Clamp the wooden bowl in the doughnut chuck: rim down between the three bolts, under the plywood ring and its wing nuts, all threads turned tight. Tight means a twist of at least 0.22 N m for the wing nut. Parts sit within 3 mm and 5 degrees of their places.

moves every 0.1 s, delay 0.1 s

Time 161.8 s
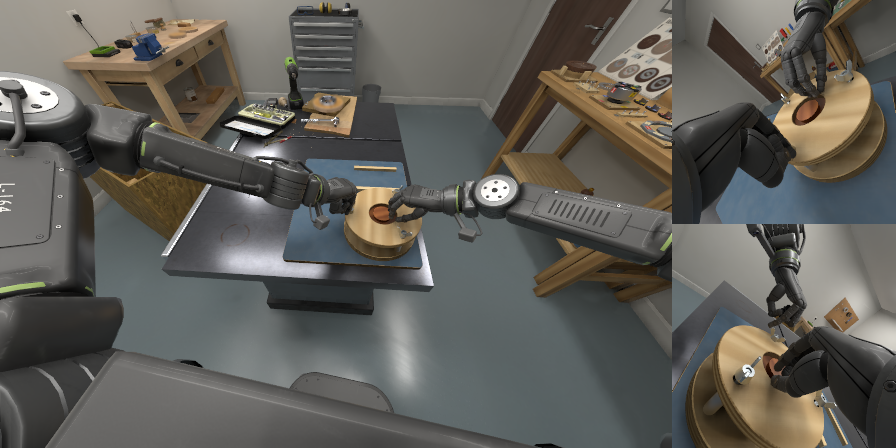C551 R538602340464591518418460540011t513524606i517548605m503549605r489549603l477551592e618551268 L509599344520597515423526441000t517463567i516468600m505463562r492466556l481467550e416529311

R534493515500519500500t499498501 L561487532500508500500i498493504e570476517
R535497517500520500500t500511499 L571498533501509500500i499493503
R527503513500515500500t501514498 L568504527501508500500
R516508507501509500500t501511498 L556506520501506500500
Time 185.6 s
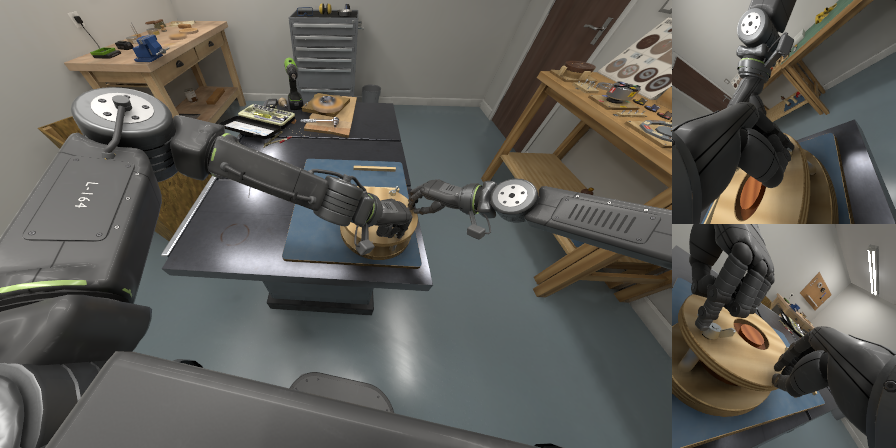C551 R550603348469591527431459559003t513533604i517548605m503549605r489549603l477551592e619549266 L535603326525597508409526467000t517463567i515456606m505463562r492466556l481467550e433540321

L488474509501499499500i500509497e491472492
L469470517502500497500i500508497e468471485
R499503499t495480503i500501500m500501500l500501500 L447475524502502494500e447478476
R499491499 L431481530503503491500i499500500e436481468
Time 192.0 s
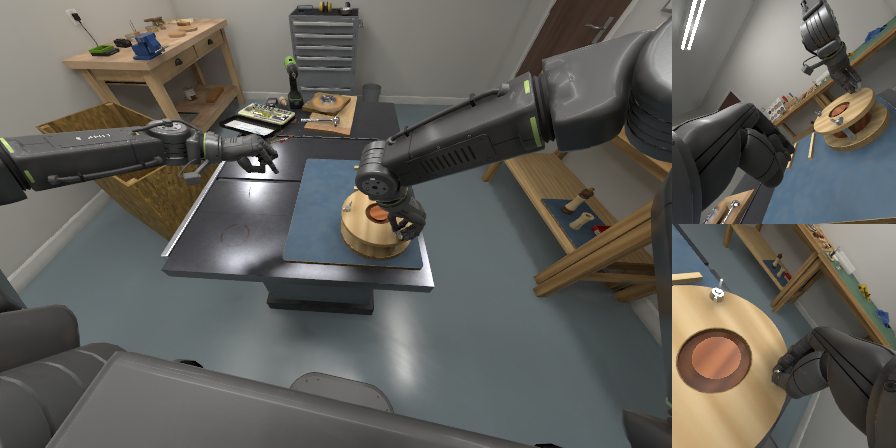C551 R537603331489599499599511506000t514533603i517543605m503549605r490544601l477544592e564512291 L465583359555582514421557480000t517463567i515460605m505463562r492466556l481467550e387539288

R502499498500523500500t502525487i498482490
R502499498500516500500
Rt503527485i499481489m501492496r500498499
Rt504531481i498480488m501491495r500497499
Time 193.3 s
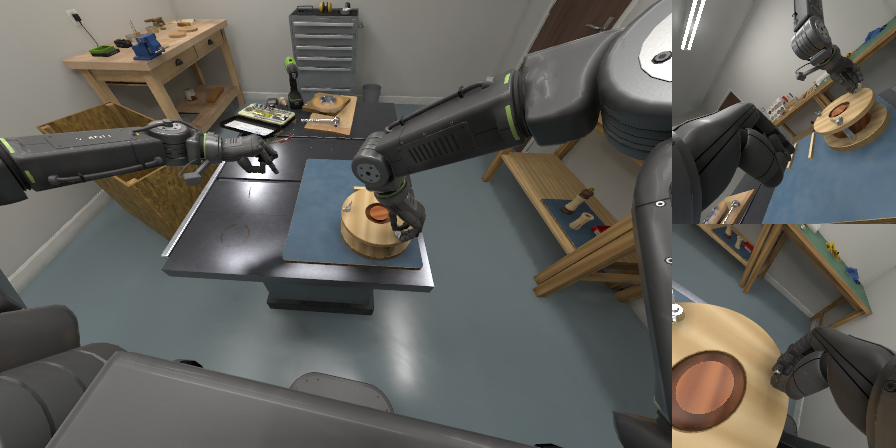C551 R538603331490599502597510480005t514530603i519545605m503552605r489547602l477546592e563513292 L464583359555582514421557480000t517463567i515460605m505463562r492466556l481467550e387539288

Rt500496499i499504499m500503499r500504500l500504500
Rt500497500
Ri500505500m500501500r500504500l500505500
Rt499498501i500505501m500499501r500504500l500507500
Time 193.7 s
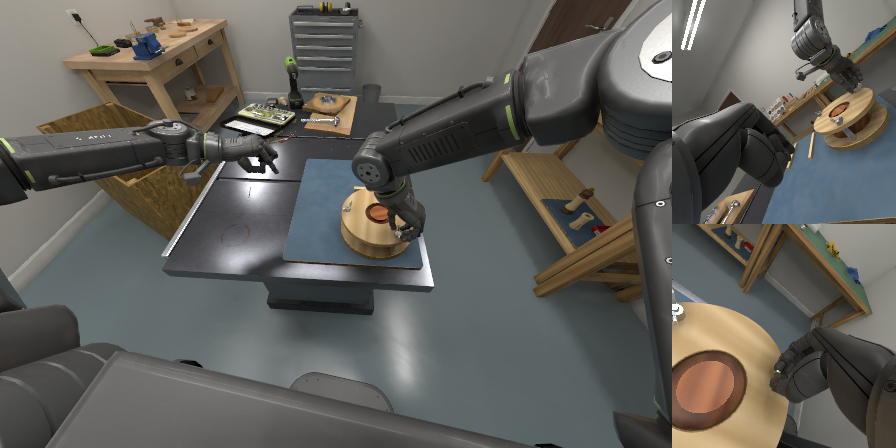C551 R538603331490599502597510480012t514527603i518549604m503554604r489551602l477550592e563513292 L465583359555582514421557480000t517463567i515460605m505463562r492466556l481467550e387539288

hold
Rt499499501
hold
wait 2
R500492499500494500500r501500500
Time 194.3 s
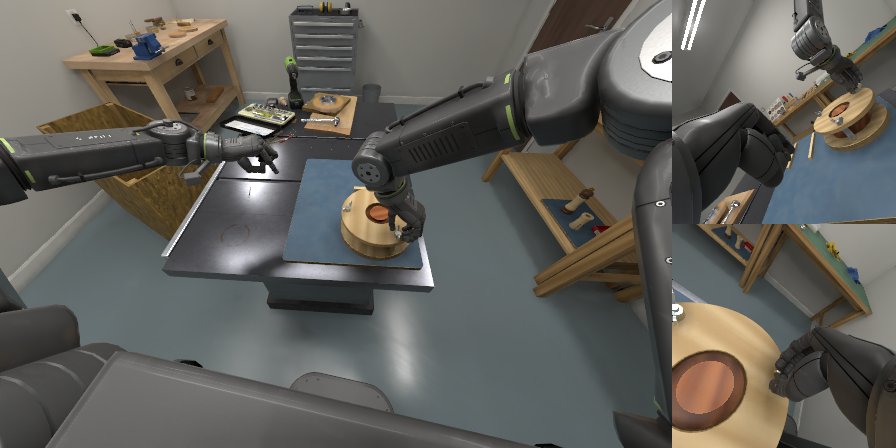C551 R538603331490599502597510480015t513525604i518553605m503553605r489554602l476556592e563513292 L465583359555582514421557480000t517463567i515460605m505463562r492466556l481467550e387539288

R500484499500487500500i500501500m500501500
R499478499500476500500
R499477498500466500500t500499500i500502500m500502500r500501500l500501500e510481485
R499484497500453500500i500501500m500501500e515481483
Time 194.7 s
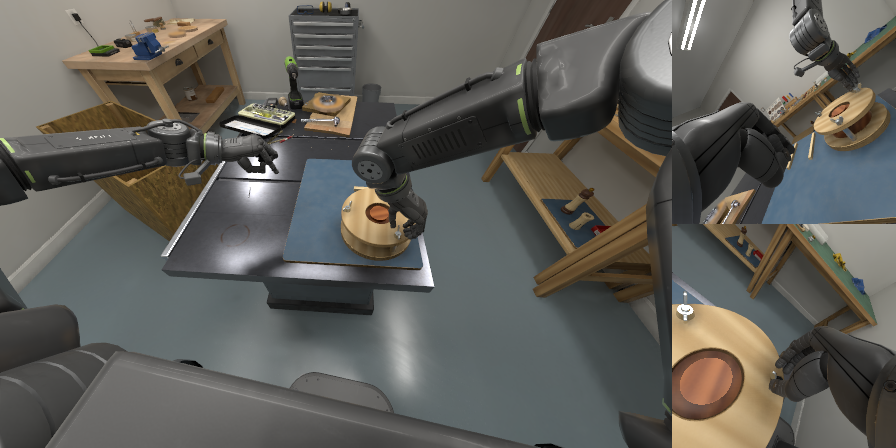C551 R537598331490599500599510497016t512525604i518554605m503554605r490554602l476556592e565509289 L465583359555582514421557480000t517463567i515460605m505463562r492466556l481467550e388539288

R500492496500443500500t500498500i500502500m500501500r500502500l500501500e522484483
R500498495500435500500i500501500m500501500e539496486
R500500495500431501500t500498500i500502500m500502500r500502500l500502500e549504486
R500501495500430501500i500501500e560516487
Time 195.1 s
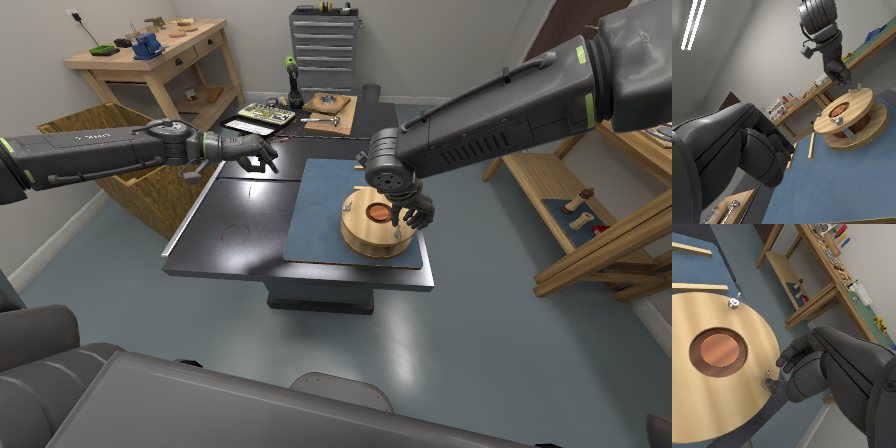C551 R537595330492599493581510558019t512523604i518556605m503555605r490556602l476557592e576505284 L465583359555582514421557480000t517463567i515460605m505463562r492466556l481467550e388539288

R500501494500430501500t500498500i500501500e567529486
R499502494500430501500e564532483
R500502494501430501500e559534480
R500501494501429501500e549532480
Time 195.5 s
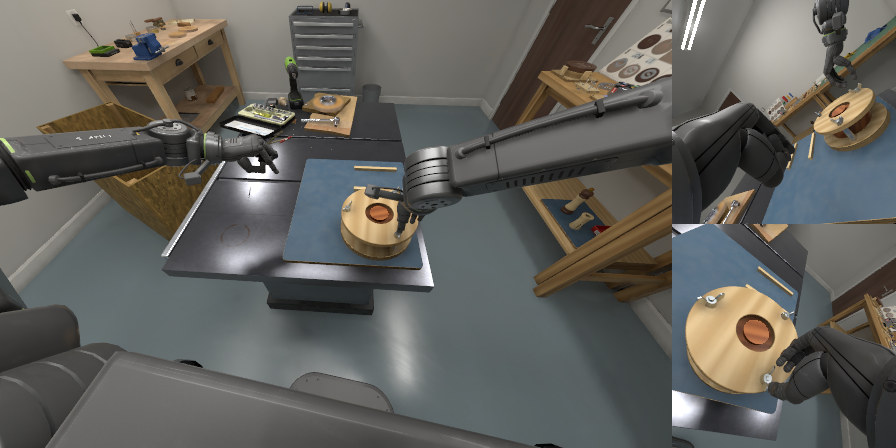C551 R536596328499599488513512598022t512521604i518557605m503557605r490557602l476559592e596514279 L464583359555582514421557480000t517463567i515460605m505463562r492466556l481467550e387539288

R500501494501429501500
R501501495501431501500
R501501496501433501500
R500501497500438502500
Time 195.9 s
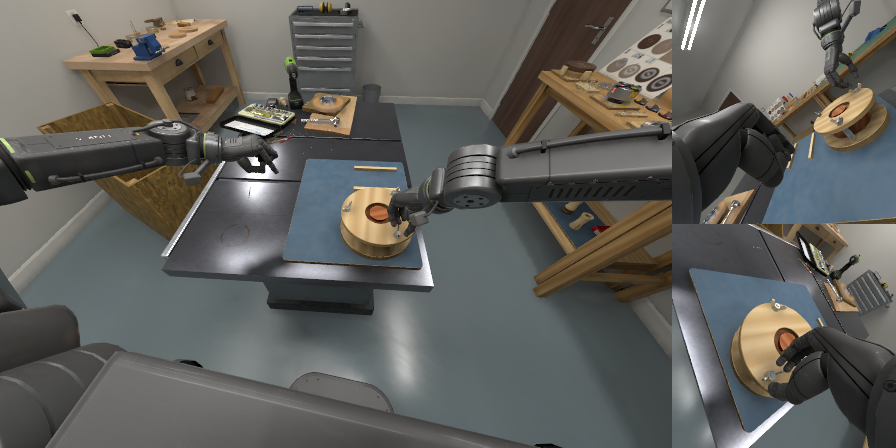C551 R537596326508599491438512578023t512521604i518557605m503557605r490557602l476559592e607523274 L464583359555582514421557480000t517463567i515460605m505463562r492466556l481467550e387539288

R500501497500443502500
R500501496500451502500
R500500496500459501500
R500500496500469501500
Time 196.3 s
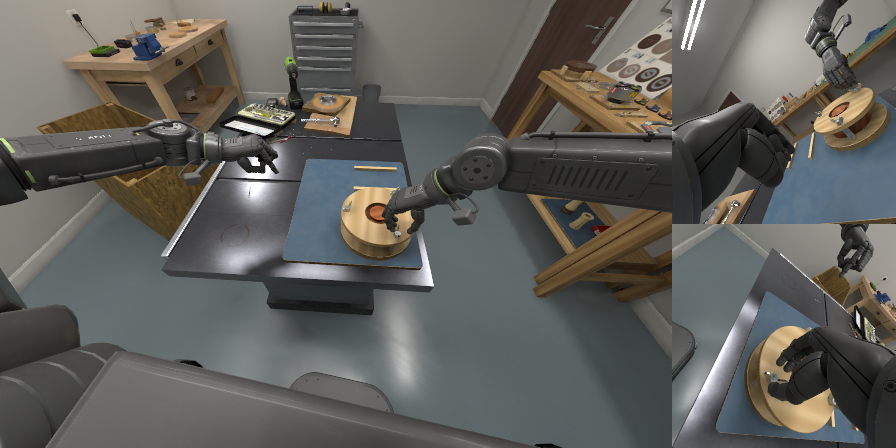C551 R537597326511599498404511526023t512521604i518557605m503557605r490557602l476559592e609534276 L464583359555582514421557480000t517463567i515460605m505463562r492466556l481467550e387539288

R500500497500477501500e494510509
R500500498500486500500
R500500498500493500500
hold
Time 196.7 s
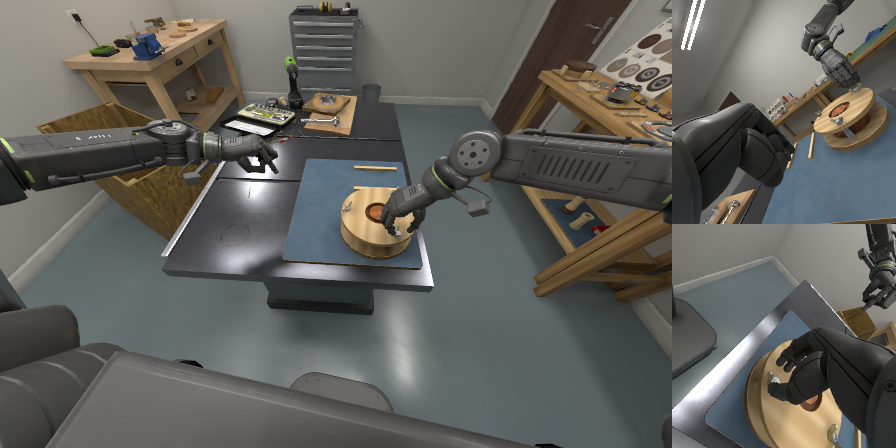C551 R536597325510599500401510500023t512521604i518557605m503557605r490557602l476559592e608536278 L464583359555582514421557480000t517463567i515460605m505463562r492466556l481467550e387539288

hold
hold
R499501500500520500500t500501500l501500500
R498503501500536500500t500502500i500499500m500499500r500499500l501499500
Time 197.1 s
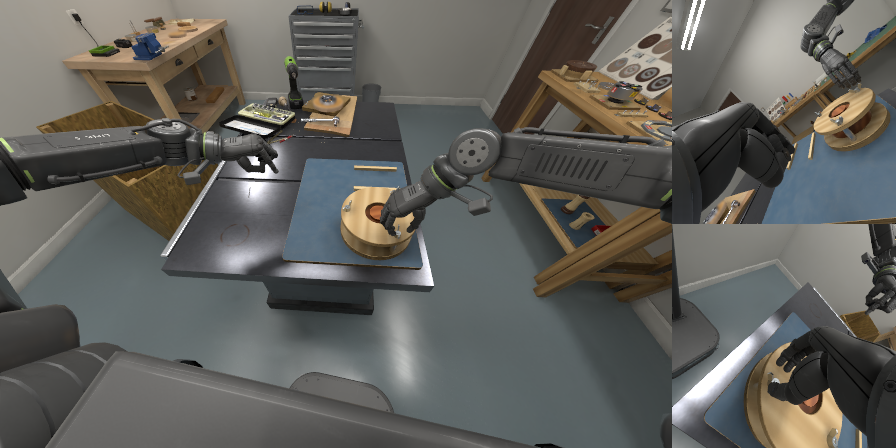C551 R536597325511599500401511504022t512521604i518557605m503557605r490557602l477559592e608536278 L464583359555582514421557480000t517463567i515460605m505463562r492466556l481467550e387539288

R498508500500535500500t501506499i500498500
R499512499t500502500m500498500r500498500l500498500e500493498
R499513498t501505499i500498500e498498502
R500512499500503500500t501512496i500494498m500497499r500494500l500494500
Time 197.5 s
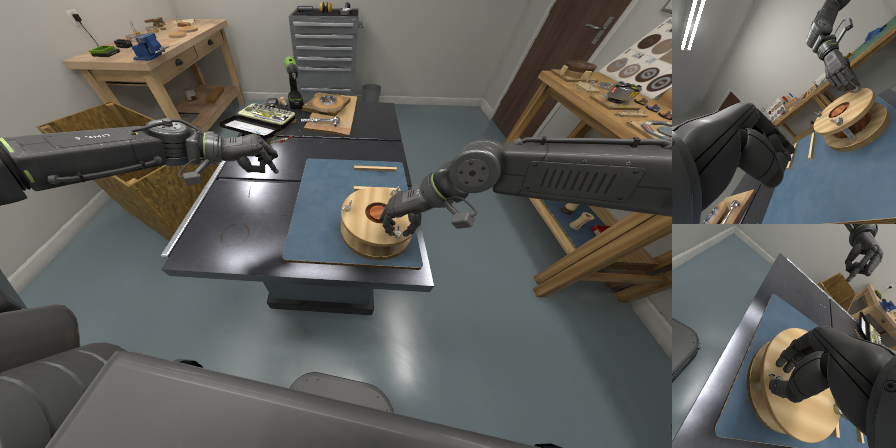C551 R536600326510599496406511533017t513525604i518555605m503555605r490556602l477557592e609533276 L464583359555582514421557480000t517463567i515460605m505463562r492466556l481467550e387539288

R500507499500504500500t500503500i500496500m500496500r500496500l500495500
R500503499500508500500t499497502i500497501m500496501r500495500l500495500
R499501499501515500500t499494502i500498501m500496501r500495500l500495500
R499500500501523500500i500495500m500501500l500495500
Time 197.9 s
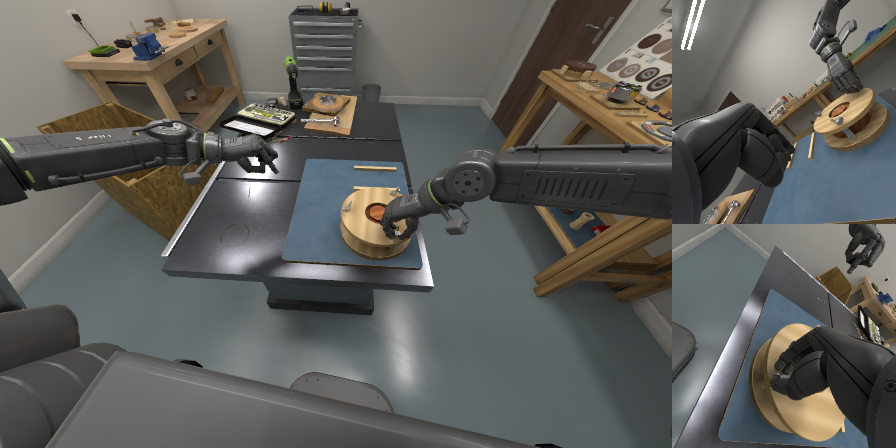C551 R535602326510599496409511541011t512527605i518550606m503551606r490549602l477551592e608531277 L464583359555582514421557480000t517463567i515460605m505463562r492466556l481467550e387539288

R498500501500535500500t500497500i500494500r500499500l500494500e493483500
R499500502500546500500i500495500r500500499l500495500e491486503
R499500503500556500500t501504499i500495499m500499499r500498499l500498500
R499500505501563500500t502522493i499491496m500494498r500497499
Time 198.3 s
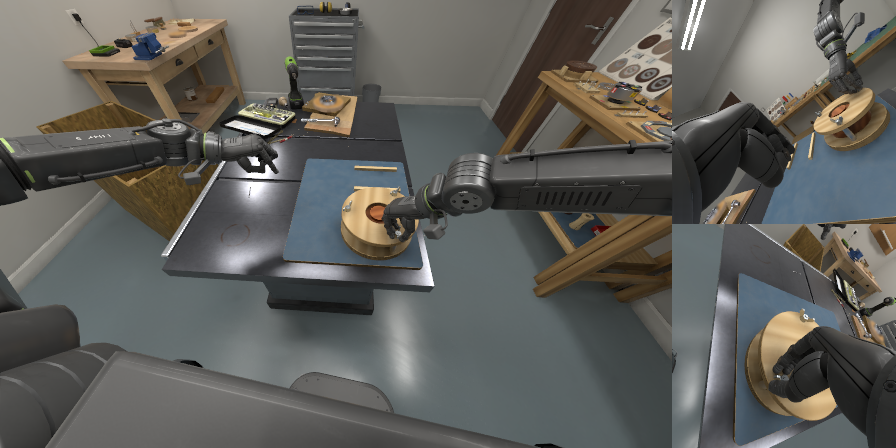C551 R535603326508599491437512577011t512525604i518544605m503553605r489551602l477544592e606526277 L464583359555582514421557480000t517463567i515460605m505463562r492466556l481467550e387539288

R500499506501567501500t505536482i498484491m500489496r500495498e477496519
R501499506502569501500t506538476i498481488m501486494r501493497e470496523
R502499505501569500500t505535477i498480487e461490525
R503499505501569500500i497477486m501485493l500499500e450478524
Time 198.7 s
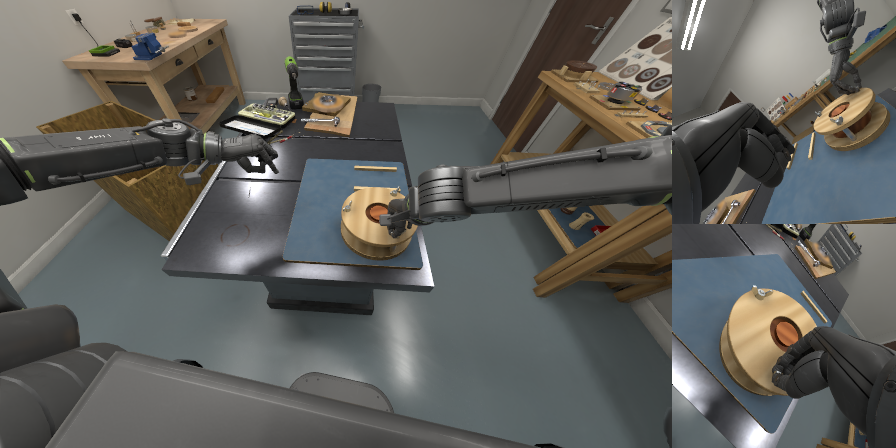C551 R534603328499599489508511599001t514534603i518543604m504551605r490547601l477545592e597524284 L464583359555582514421557480000t517463567i515460605m505463562r492466556l481467550e387539288

R504499504501569499500t504529483i498480489m500488495r500498499e440469521
R506499503501568499500t503526485i498482490r500499500e435466515
R506499501501565499500t504530482i498480489r500499500e443476512
R507499500501560500500t505534478i498478487m500487494r500498500e456489510
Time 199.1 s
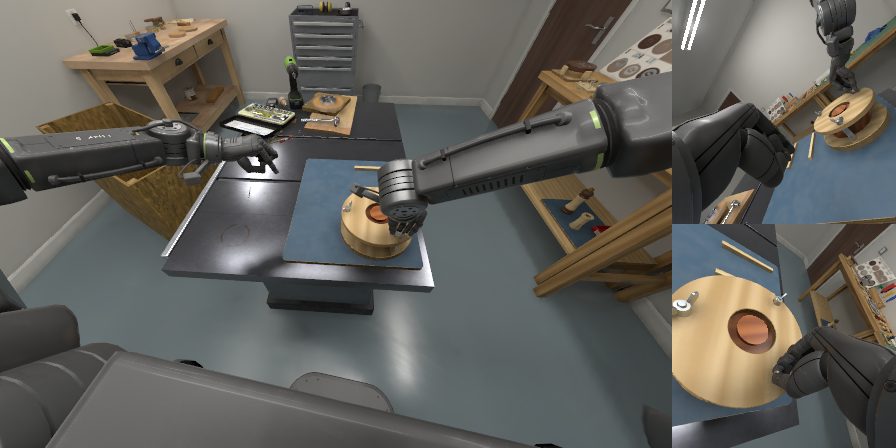C551 R535603330493599492569511571001t514533603i518543604m504550605r490547601l477544592e583517288 L465583359555582514421557480000t517463567i515460605m505463562r492466556l481467550e388539288

R506499499500554500500t505535476i498477486m500486493r500497499e464494507
R506499498500548500500t505536476i497475485m500485493l500498500e471497506
R505499498500541500500r500497499e472496504
R504499497500535500500r500499500e479498503
